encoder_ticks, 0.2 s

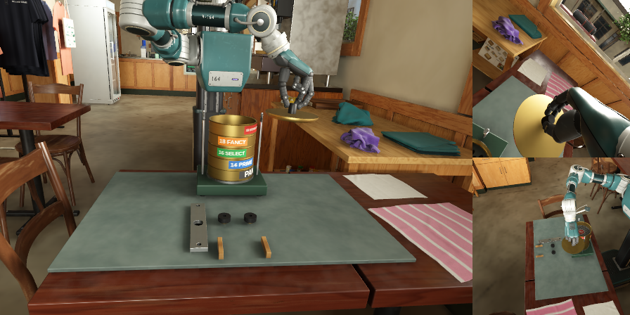R joints 106 24 -99 91 115 -53 -19, 529 98 295, 2 -1 -100, 17 99 -1, 12, tips 16 34 124, 23 59 125, 5 64 125, -10 43 56, -22 41 51. Torso joints 664. Base. Camera 1266 -282 412, -90 28 -33, 28 96 6
3253,2322,927,3079,3352,1446,1828,12,16,34,124,23,59,125,5,64,125,-10,43,56,-22,41,51,664,0,0,2048

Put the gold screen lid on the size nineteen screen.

3295,2403,935,3171,3369,1424,1850,0,17,50,119,22,52,123,6,54,121,-10,43,56,-21,41,52,665,0,0,2048
